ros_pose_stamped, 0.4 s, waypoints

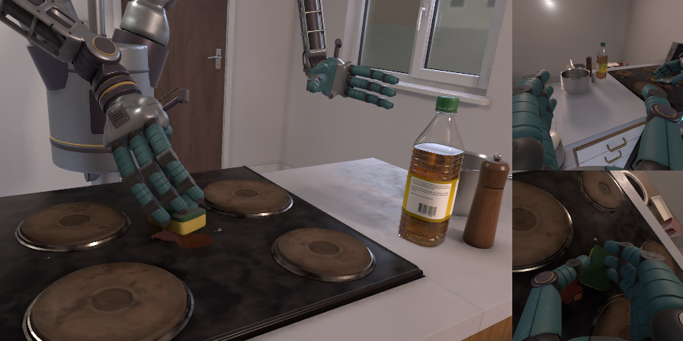R 865 -59 41, 68 26 -68, 65 -64 41, 31, tips 0 -32 232, 37 26 235, 0 27 235, -37 32 236. L 623 567 201, 93 -36 -7, -36 -93 3, 202, tips 0 120 232, 37 -117 234, 0 -117 234, -37 -117 234. Camera 1601 -364 371, -80 51 -31, 52 85 6
right_pose: {position: {x: 0.8650, y: -0.0585, z: 0.0412}, orientation: {x: 0.814, y: 0.423, z: 0.395, w: 0.048}}
right_gripper: {position: 0.0306}
right_thumb: {thumb_x: 0.0000, thumb_y: -0.0321, thumb_z: 0.2323}
right_index: {index_x: 0.0368, index_y: 0.0261, index_z: 0.2347}
right_middle: {middle_x: 0.0000, middle_y: 0.0269, middle_z: 0.2350}
right_ring: {ring_x: -0.0368, ring_y: 0.0324, ring_z: 0.2357}
left_pose: {position: {x: 0.6234, y: 0.5672, z: 0.2008}, orientation: {x: 0.721, y: -0.126, z: 0.668, w: 0.136}}
left_gripper: {position: 0.2017}
left_thumb: {thumb_x: 0.0000, thumb_y: 0.1196, thumb_z: 0.2318}
left_index: {index_x: 0.0368, index_y: -0.1169, index_z: 0.2345}
left_middle: {middle_x: 0.0000, middle_y: -0.1169, middle_z: 0.2345}
left_ring: {ring_x: -0.0368, ring_y: -0.1169, ring_z: 0.2345}

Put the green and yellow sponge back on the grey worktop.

right_pose: {position: {x: 0.8099, y: -0.0421, z: 0.0369}, orientation: {x: 0.818, y: 0.424, z: 0.386, w: 0.045}}
right_gripper: {position: 0.0281}
right_thumb: {thumb_x: 0.0000, thumb_y: -0.0307, thumb_z: 0.2320}
right_index: {index_x: 0.0369, index_y: 0.0255, index_z: 0.2339}
right_middle: {middle_x: 0.0000, middle_y: 0.0255, middle_z: 0.2339}
right_ring: {ring_x: -0.0369, ring_y: 0.0266, ring_z: 0.2343}
left_pose: {position: {x: 0.6236, y: 0.5677, z: 0.2007}, orientation: {x: 0.721, y: -0.126, z: 0.668, w: 0.136}}
